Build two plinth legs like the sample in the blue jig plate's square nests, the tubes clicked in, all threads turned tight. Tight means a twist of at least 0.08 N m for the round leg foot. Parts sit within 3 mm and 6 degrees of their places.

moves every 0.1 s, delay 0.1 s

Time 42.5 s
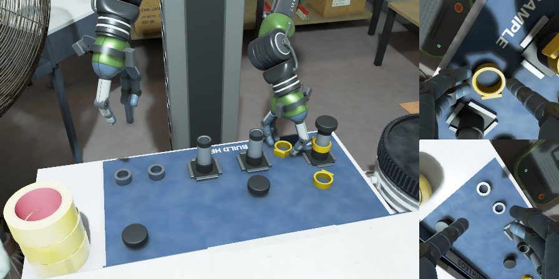C539 R453618419500600500534500594052t500465646i512534647m488534647e446566521 L543661442500600500569500427041t500529646i512471647m488471647e557568528

L500501501t500494500i500505500m500505500
Lt500499500i500501500m500505500
Lt500492498i500505499m500505499
Lt500477491i500517495m500516495
Lt500465482i500527490m500526490
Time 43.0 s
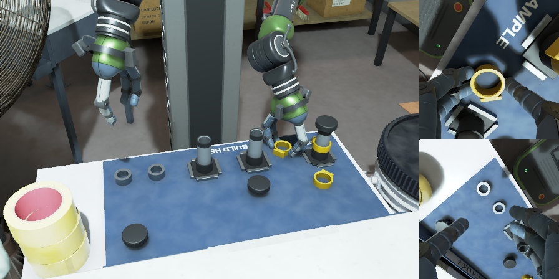C539 R453618419500600500534500594052t500465646i512534647m488534647e446566521 L543661442500600500569500427035t500526646i512473647m488474647e557568528

Lt500463480i500530488m500530488
Li500531487m500531487
Lt500466482i500532487
L500500500
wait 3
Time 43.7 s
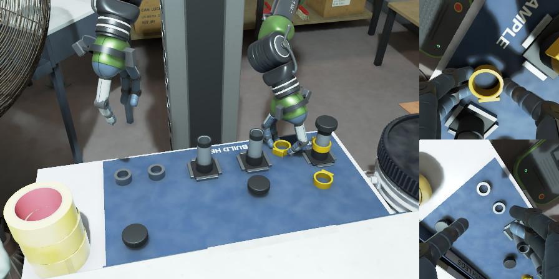C539 R453618419500600500534500594052t500465646i512534647m488534647e446566521 L543661442500600500569500427032t500522644i512473646m488474647e557568528

L500490501
L500477501
L500459501498498501500
L499446501496496501500
L498436501495490502500
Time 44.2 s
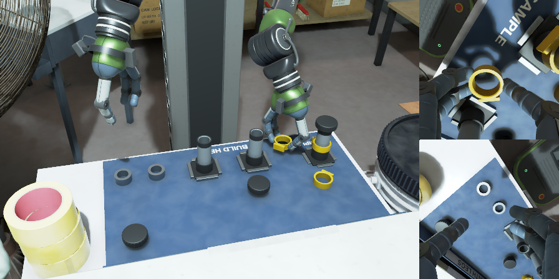C539 R453618419500600500534500594052t500465646i512534647m488534647e446566521 L543653442500600499569500428032t500522644i512473646m488474647e558568533

L497435500495483502500
L496444499495475503500
L495457498495470503500
L494474498495467504500
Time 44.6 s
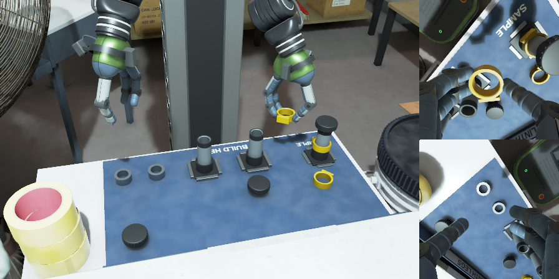C539 R453618419500600500534500594052t500465646i512534647m488534647e446566521 L542632442498600492583498444032t500522644i512473646m488474647e560568535

L494486498495466505500
L494495498496465506500
L494500498496465506500
L494502498496466507500
